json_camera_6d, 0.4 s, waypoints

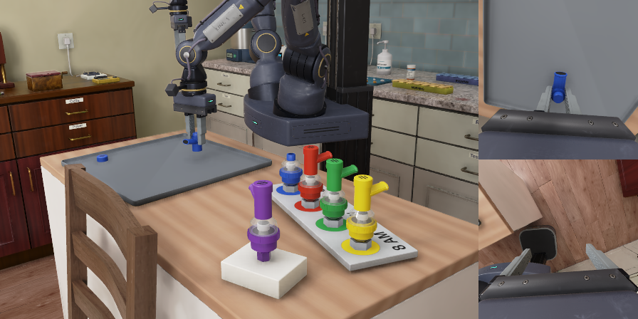R -211 -397 1890, 3 95 30, -25 -29 93, 110. L -112 -54 1381, 3 95 30, -79 -16 59, 25. Base. Camera 421, -3 -95 -30
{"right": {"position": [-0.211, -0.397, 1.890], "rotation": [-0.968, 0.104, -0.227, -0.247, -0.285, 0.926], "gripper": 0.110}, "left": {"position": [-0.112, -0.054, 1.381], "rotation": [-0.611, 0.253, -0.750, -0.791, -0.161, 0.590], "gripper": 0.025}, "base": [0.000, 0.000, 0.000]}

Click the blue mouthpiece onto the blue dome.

{"right": {"position": [-0.211, -0.398, 1.890], "rotation": [-0.968, 0.104, -0.227, -0.247, -0.285, 0.926], "gripper": 0.110}, "left": {"position": [-0.063, -0.072, 1.309], "rotation": [-0.122, 0.302, -0.945, -0.992, -0.009, 0.126], "gripper": 0.015}, "base": [0.000, 0.000, 0.000]}
